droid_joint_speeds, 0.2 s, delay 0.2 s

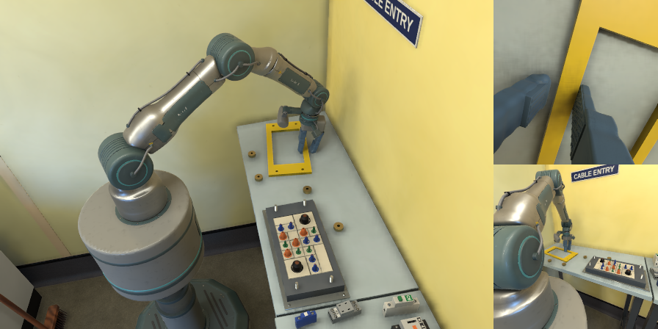R joints -4 57 77 7 54 -63, 650 65 14, -16 8 -98, -87 45 18, 29. Torso joints 234. Base. Camera 40 -889 973, 27 69 -67, 89 -45 -11

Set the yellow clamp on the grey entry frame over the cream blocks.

[0.00, 0.01, -0.01, 0.00, 0.01, 0.00, 1.00, 0.000, 0.000, 0.000, 0.00]
